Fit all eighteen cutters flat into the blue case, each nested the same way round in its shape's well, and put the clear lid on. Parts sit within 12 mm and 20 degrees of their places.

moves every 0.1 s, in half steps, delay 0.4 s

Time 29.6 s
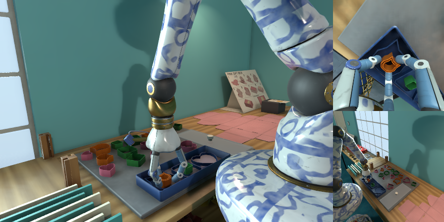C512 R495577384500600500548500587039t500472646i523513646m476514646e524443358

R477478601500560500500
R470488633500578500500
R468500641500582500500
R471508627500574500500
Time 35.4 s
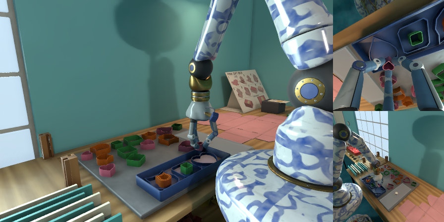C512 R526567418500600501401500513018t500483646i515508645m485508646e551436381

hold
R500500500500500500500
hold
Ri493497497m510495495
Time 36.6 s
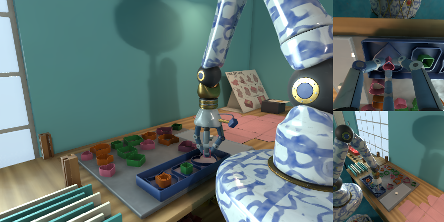C512 R531573417500600500402500478018t500483646i515508646m485508646e553438386

hold
hold
Rt500504499i494497498m507496497
Rt500501499i498499499m502499499
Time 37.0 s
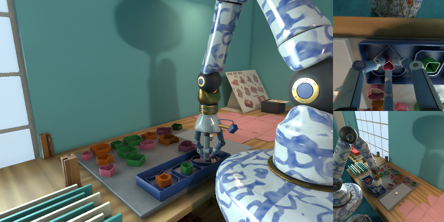C512 R532577417500600500402500478018t500483646i515508646m485508646e551440389

Rt500499500i501500500m499500500
Rt500499500i501501500m499501500
Rt500498500i501501500m499501500
Rt500498500i502502500m498501500
Rt500494500i505503500m494504500
Rt500489500i510506500m489506500
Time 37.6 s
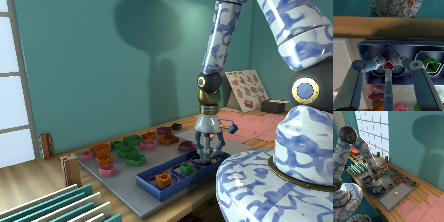C512 R532577417500600500402500478020t500482646i516508646m485509646e551440389

Rt500489500m490506500
Ri507505501
Rt500493502i507504502m495503501
Rt500492502i507504502m495503501
R503498499t500492502i508505502m494503501
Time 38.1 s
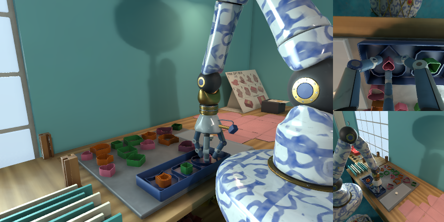C512 R531577417500600500402500478035t500475645i522512645m477513646e551440389

R503480499t500491502i508505502
R501460498t500491502m495503501
R488456501500504500500t500500501i502501500m500500501
R470464502500514500500t500503499i498499499m502499500
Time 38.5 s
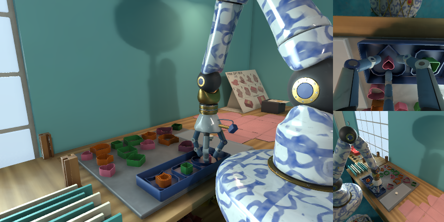C512 R531577417500600500402500478040t500472645i524514645m475515646e551440389

R420474506500540500500t500504499i497498499
R376480510500562500500
R358486510498570499500
R360488509499572502500
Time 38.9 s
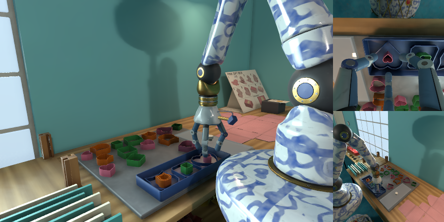C512 R530569417500600500402500480055t500464647i531518647m470517647e554436383

R363492508501570503500
R363496508501570503500e417544491
R362502510501570503500
R362506510501570503500
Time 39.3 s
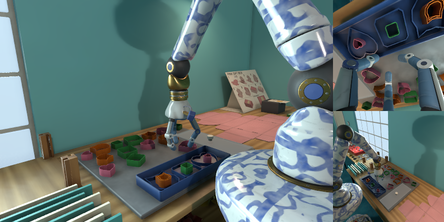C512 R505565419501600500403501524050t500467646i529517646m472516647e543439381

R362510510501570503500
R367514510501568503500
R383516509501558503500
R406514508501548503500
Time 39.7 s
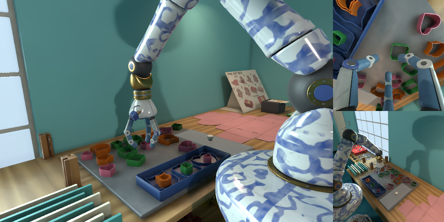C512 R475565420501600500428501569050t500467646i529516646m472516647e525448380

R441516506501532503500
R470520505502516501500
R489514503
hold
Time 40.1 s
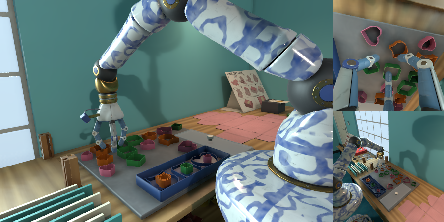C512 R451567421501600499462501593050t500467646i529516646m472516647e508465379

R502500501501500503500
hold
hold
R497516501t500497500i503501500m497502500
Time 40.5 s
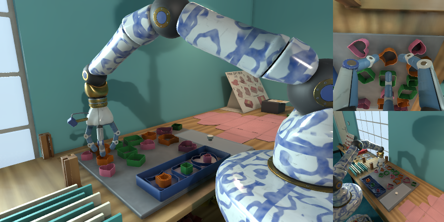C512 R443571422501600500477500597050t500467646i529516646m472516647e503473380

R496532500
R498538499i502501500
R500530500
R500516500
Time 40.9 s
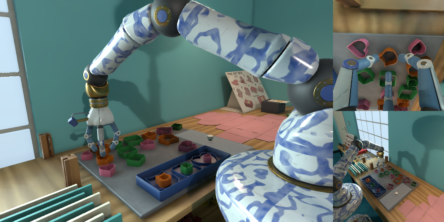C512 R443571422500600500477500597050t500467646i529517646m472516647e503473380

R500506500
hold
hold
Rt500502500i498499500m503498500
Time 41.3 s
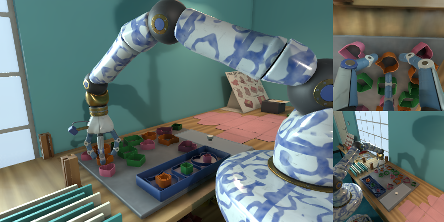C512 R442578422500600500477500597056t500464646i531517646m469518647e501477380

Rt500505500i496498500m504497500
Ri496498500m504497500
Rt500505500i496498500m505497500
Rt500501500i499500500m501500500
Rt500504499i495497499m505497498
Rt500507498i491495497m509494497
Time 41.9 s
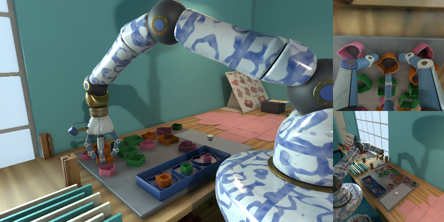C512 R442578422500600500477500597051t500466646i529517646m471517647e501477381

Ri490495497m510494497
Rt500508498i491495497m510494497
hold
hold
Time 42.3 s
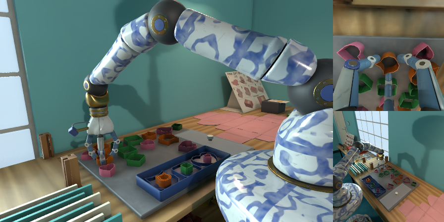C512 R442578422500600500477500597043t500470646i526515646m474515646e501477381

R500476500
R503454499500498500500
R510444494500486500500
R521448486500472500500
R540464471500444500500
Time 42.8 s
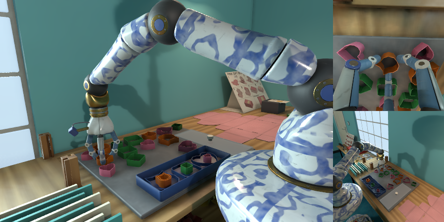C512 R442578422500600500477500597041t500471646i525514646m475515646e501477381

R559480456500416500500
R568486452499402497500
R570490451499400497500
R569494448499402497500
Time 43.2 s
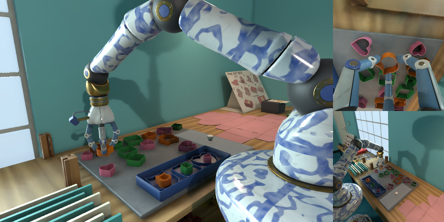C512 R444568421500600500467500595041t500471646i525514646m475515646e505469379

R569494448499402497500m509493496
R570498451499400497500
R570502451498400499500
R569504450498402499500
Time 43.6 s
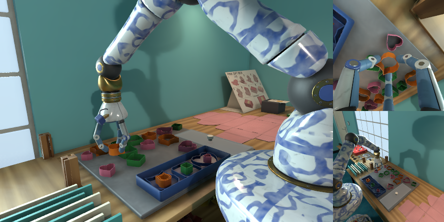C512 R458565411500600500416499554041t500471646i525514646m475515646e516455377

R569506450499402497500
R569510450501402498500
R568512452501404498500
R560510457499416497500
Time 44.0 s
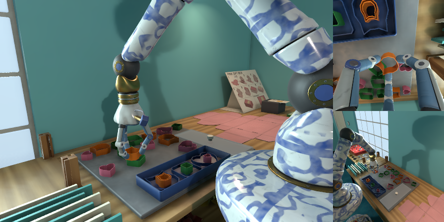C512 R471564402500600501400500493041t500471646i524514646m475514646e528445376

R547510466499432497500m508493497
R529518479498456499500
R514524489498478499500
R506516496
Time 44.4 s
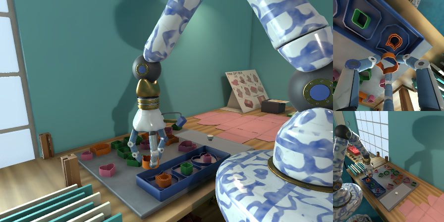C512 R487566390499600501437500422041t500471646i524514646m475514646e537439375

hold
R500500500
hold
R500500500
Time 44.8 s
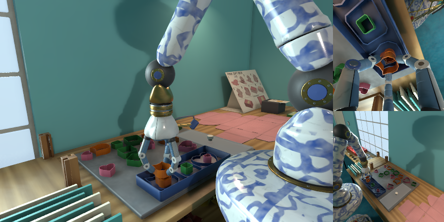C512 R494569384499600500467500405041t500471646i524514646m475514646e539439376

R503500499500498500500
R504500500
R502500501500498500500
R500502500t500508497i494496498m508492497
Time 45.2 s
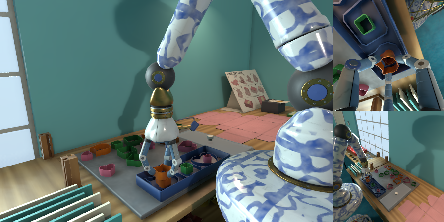C512 R494571384500600500469500405041t500471646i524514646m475514646e538439376

R500508500
R500516500
R500516500
R500514500
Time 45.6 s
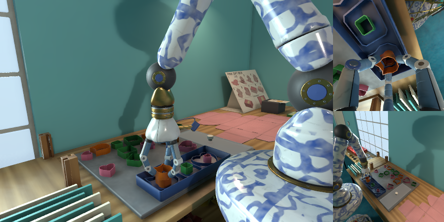C512 R495571384500600500470500405041t500471646i524514646m475514646e539439376

R500512500
R500512500
R500510500
R502506501
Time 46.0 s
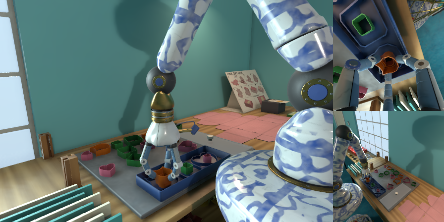C512 R495573384500600500470500405041t500471646i524514646m474514647e537440377

hold
R500500500
hold
hold
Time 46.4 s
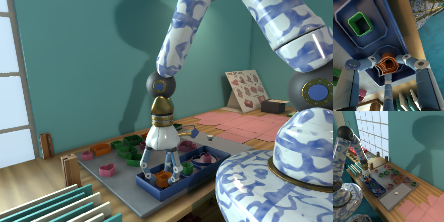C512 R495576384500600500470500405041t500471646i524514646m474514647e535442378

Rt500506498i496498499m507494497
Rt500502499i499499499m502498499
Rt500499500i501500500m499500500
Rt500499500i501501500m499501500
Rt500498500i502501500m499501500
Rt500498500i502501500m498501500
hold
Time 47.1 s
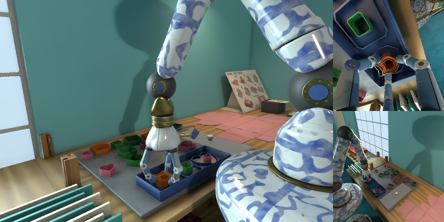C512 R495576384500600500470500405042t500471646i524514646m474514647e534442378

Ri502501500
R500496500
R500476500
R501458503
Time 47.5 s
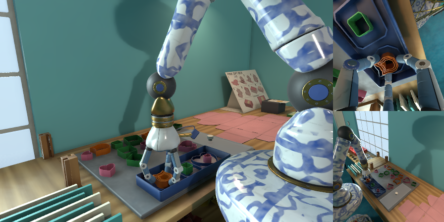C512 R495576384500600500470500405046t500468646i526515646m472515647e534442378

R499460511500504500500
R496472529500508500500
R488480571500520500500i501501501m500501500
R481482612500532500500
